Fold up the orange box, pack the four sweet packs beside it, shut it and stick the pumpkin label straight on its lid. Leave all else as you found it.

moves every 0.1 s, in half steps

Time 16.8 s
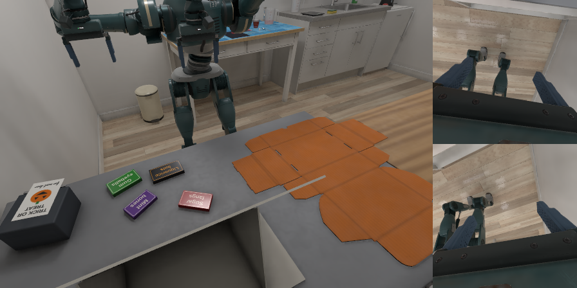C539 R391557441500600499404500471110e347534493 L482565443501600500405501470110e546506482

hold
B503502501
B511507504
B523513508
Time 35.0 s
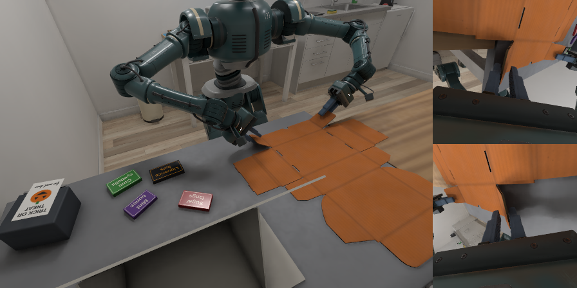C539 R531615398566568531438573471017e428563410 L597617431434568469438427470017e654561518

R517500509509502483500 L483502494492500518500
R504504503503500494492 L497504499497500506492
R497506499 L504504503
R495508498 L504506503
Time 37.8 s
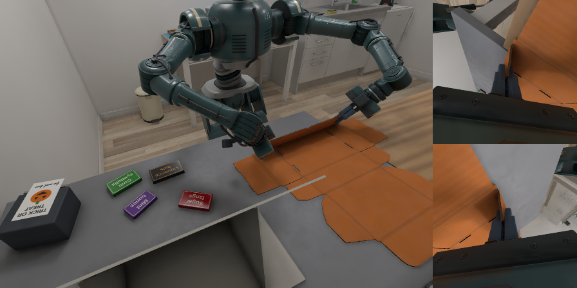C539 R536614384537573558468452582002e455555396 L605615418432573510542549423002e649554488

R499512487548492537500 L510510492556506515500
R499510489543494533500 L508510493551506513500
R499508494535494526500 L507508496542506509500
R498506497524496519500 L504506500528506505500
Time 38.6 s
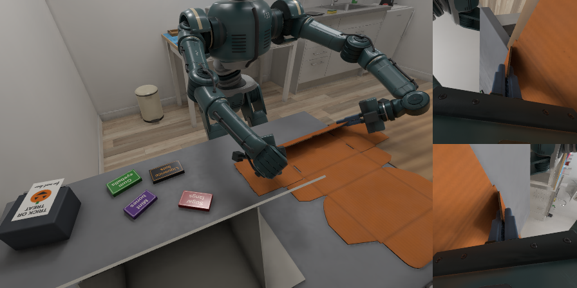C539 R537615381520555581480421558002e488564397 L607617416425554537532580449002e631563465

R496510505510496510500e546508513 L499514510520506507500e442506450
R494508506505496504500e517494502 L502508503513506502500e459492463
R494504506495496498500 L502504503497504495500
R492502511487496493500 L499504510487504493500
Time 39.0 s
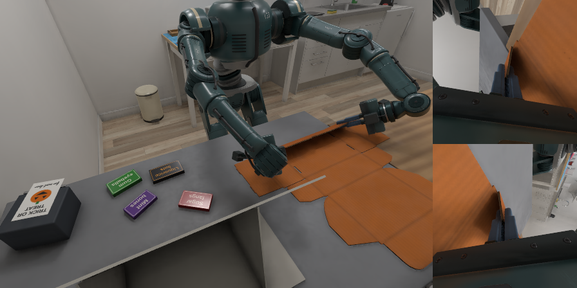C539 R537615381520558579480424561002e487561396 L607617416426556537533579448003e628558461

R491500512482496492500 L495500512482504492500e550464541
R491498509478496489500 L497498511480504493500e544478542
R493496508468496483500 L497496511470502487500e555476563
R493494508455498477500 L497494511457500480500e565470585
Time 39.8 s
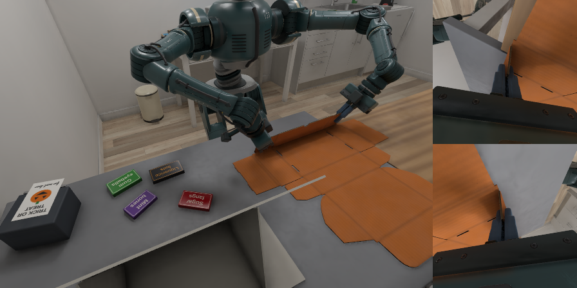C539 R535614386539585536462479590002e451547397 L605615420447585496544524414002e650544490

R496498505447474483500e456478515 L499498507456526474500
R499500498452460492500 L501500502466540471500
R503500494455450497500 L502500495474548469500
R505500493457448501500 L502500492478552469500
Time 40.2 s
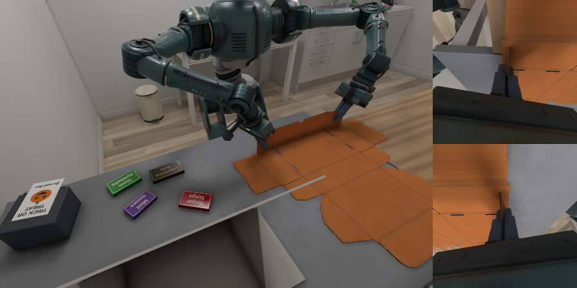C539 R535613385538590519437511577002e446544399 L605615419460590486519493402002e652541495

R510498492463446504500e529480491 L499498489484554470500
R514496492470442512500 L495498487492556473500
R517496490474442515500 L495498482499558473500
R520496491476442515500 L493498479501558472500
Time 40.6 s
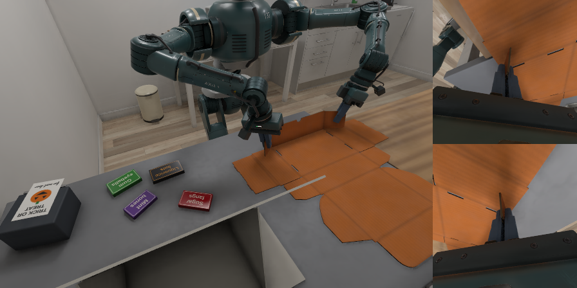C539 R537613384528595514413518546002e453541396 L605614417470595491480484403002e649540489

R520496491476442515500 L493498479501558472500e469484440
R521498493476442515500 L493500479499558473500e467478445
R522500495476442515500e556482494 L492500482499558473500e469484448
R521500497476442515500e554482495 L489502483499558473500e469488453
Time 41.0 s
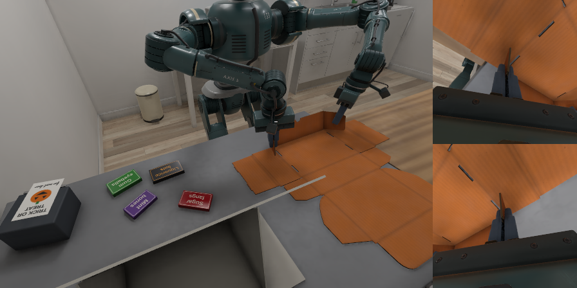C539 R542611383512599507401512497002e464539394 L602613412484599499434489426002e644537479

R521504497478442514500e551484497 L487504484500558475500e468488454
R521506500480440513500 L485506485501558477500e467488457
R522506502482440512500 L484508484499560478500
R522508502481438511500 L484510484496562480500
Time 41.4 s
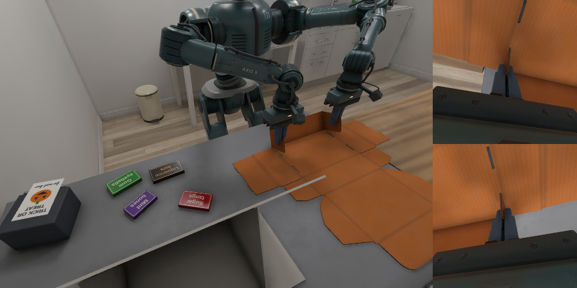C539 R546610384501600498410500455002e474536394 L599612410500600502408501460002e637535471

R521510504483436507500 L482510487496564484500
R516512512487434505500 L479514496496566489500
R515514515489434501500e510496501 L478514498495568491500e494498494
R514514517491432500500e503494501 L478516501495568496500e496496497
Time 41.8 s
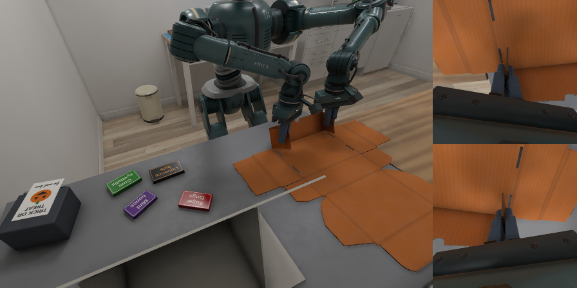C539 R550610386495599486438486423005e481534395 L595612409513599499401513503005e633533466

R514516522493430499500 L476516502495568498500
R514516522496430500500 L474516503496570500500
R512514521497434499500 L474514503497566499500
R510506517497442499500 L477508504496560500500
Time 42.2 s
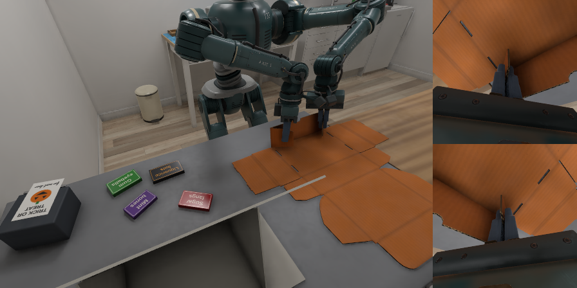C539 R553612390498598478479479405002e484533395 L590614409517598492413519545003e630533464

R502502508500474496500 L490502503496526505500
R496500493507520492500e483500498 L509500500498482513500e514500513
R491500480511550487500e480502497 L520498496500450516500
R486498476512560489500 L524498494500440516500
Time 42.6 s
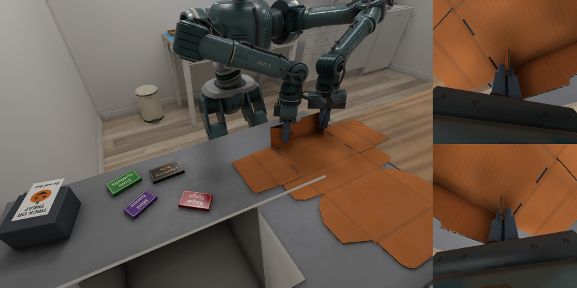C539 R553612389499598481468482407002e483533395 L591614408515599493408516535002e631532464

R486498478510562490500 L526498497500438516500
R483498482511562491500 L527498499501438513500
R481498483511562491500 L525498504501438513500
R478500485511562491500e471502498 L524498507501438513500e519502522
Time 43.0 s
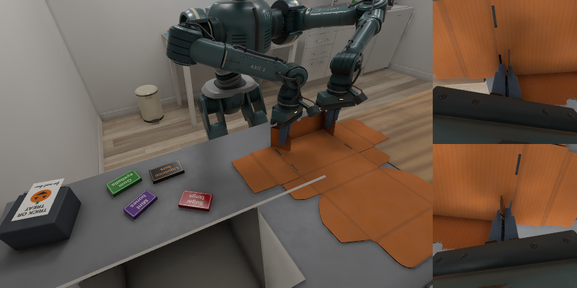C539 R549611385500599490426493433002e478535394 L596613408506600498401505486002e634534467

R477498488510560490500 L524500510500440512500e519498522
R478498489509554491500 L521498509499446510500
R484500495508536493500 L514500508499464507500
R492500498505516497500 L507502505500484504500
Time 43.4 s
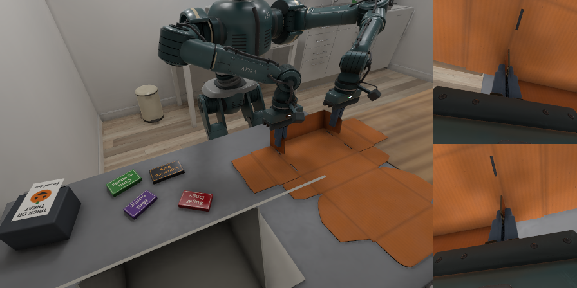C539 R546611383504600494408501460002e473535394 L599613409500600498411499455002e638534471

R496500500 L504502503501496502500
hold
R498500501502500499512 L504502503500500500512
R496500500
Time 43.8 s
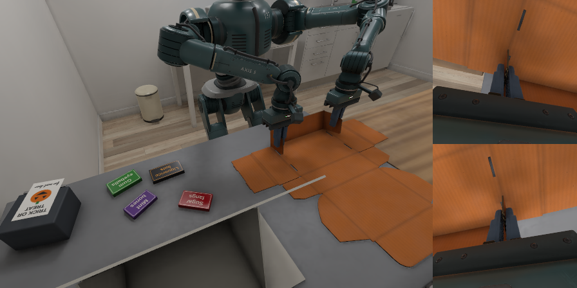C539 R546611383504600494408501461011e473535394 L600613409500600498411499454010e638535471

R491500500502500499521 L503500505500502500522
R488500500 L503500505
R486500499502500499518 L505500504500500500518
R485500497 L506500503
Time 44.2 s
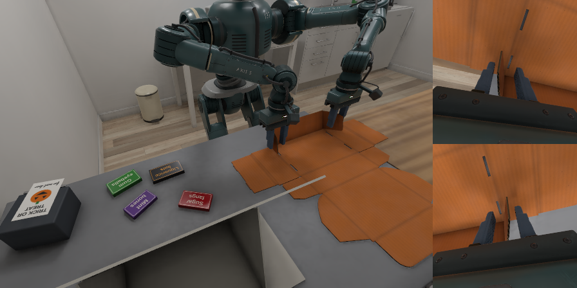C539 R543611382504600495408502461040e470536394 L601613410500600498411499455040e639535472

R487500498500502500508 L506498503501502502508
R490490499 L505488504
R493474499 L502474503500500500500
R494448501 L501450502
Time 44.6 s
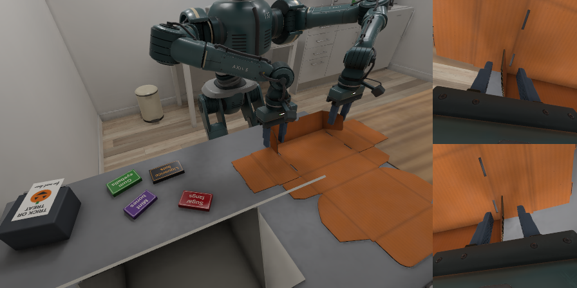C539 R541607382504600495408502462044e468534394 L602609411500600499411499455044e640534474

R494422501500500500507 L503424501500500500507
R480436484502500499500e475470509 L525436504e509470525
R457480455503498498507 L560478506499502503507e519490535
R442520436503496498500 L587518504500502504500
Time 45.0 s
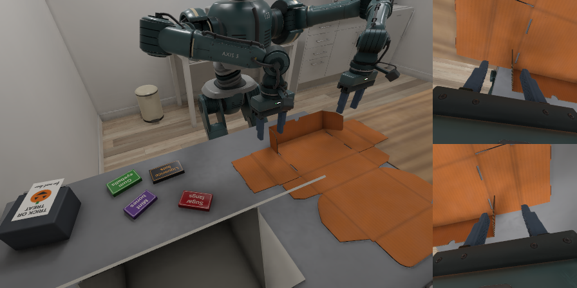C539 R535598376505600496408503461058e462530396 L610600412499600498410498456058e642529479

R436538430503496498508 L595538502499502507508
R437542432503498496500 L593544503498504505500
R438544434503498496500 L591546504499504503500
R451550445503498498500 L575550504499502503500
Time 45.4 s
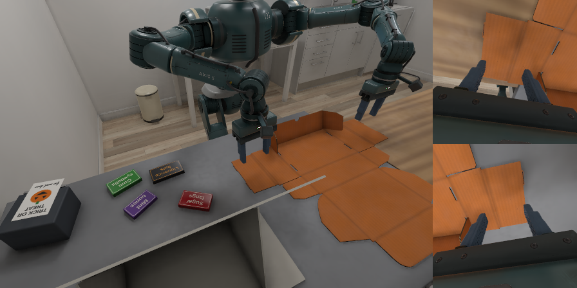C539 R522607362508600499409506459066e453537397 L629609412495600498409494458066e647536485

R470558462502498499500e496526497 L551558501
R487556480e503516498 L526556502
R495548491 L507548501
R499536498 L500538500
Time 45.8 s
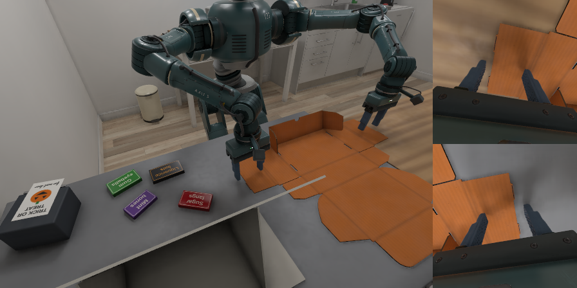C539 R519618358508600499409507459066e453541396 L634620413494600498409494458066e648542486

R502526499 L499526498e497504495
R508518502 L494518497
R516508507 L484506493
R525506511 L475506489
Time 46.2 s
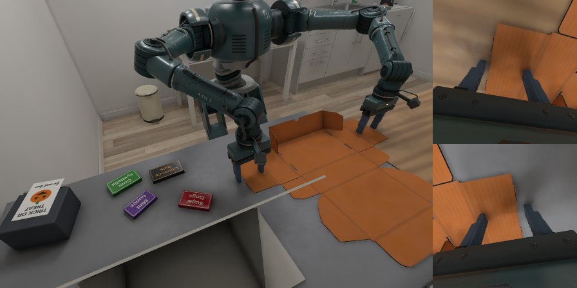C539 R520621359507600498409506459067e455543396 L633622412495600498409495458067e647542484

R530504513 L469506485
R526504513 L474506487
hold
hold
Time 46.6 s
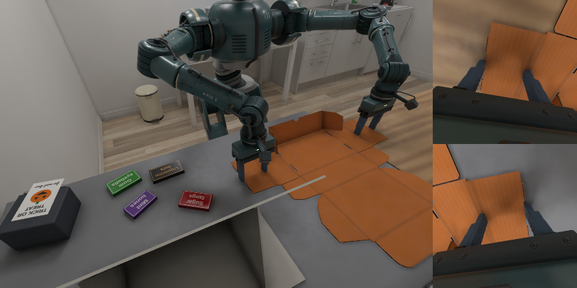C539 R522621360506600498409504459068e457543395 L631623411497600499409497458069e646542482

hold
R513500507507498496500 L484500493
R513496507510498497500 L484494493
R513490507508498498500 L484486493
R513486507 L484480493
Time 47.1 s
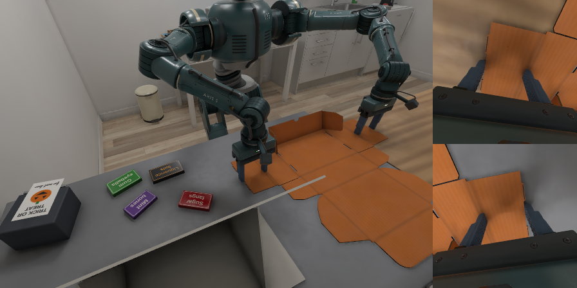C539 R522620359504600501409504459068e458543395 L631622411496600499409496458068e646542482

R514484508 L483476494
R514486508 L480476493499502503500
R517482509 L479478491503502494500
R519478510501498497500 L478482489508500482500
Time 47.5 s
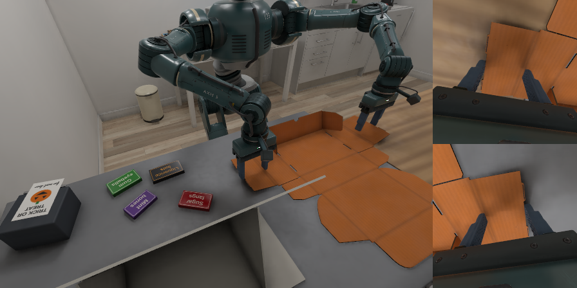C539 R522617360504600501409504459068e458542395 L630617411500600500409500458068e645540481

R519478510498498508500 L476488490511500475500
R522482511492498518500 L476490490512500473500e463474450
R522488511489498525500 L476496490513502474500
R522492511487498526500 L476496490513502474500
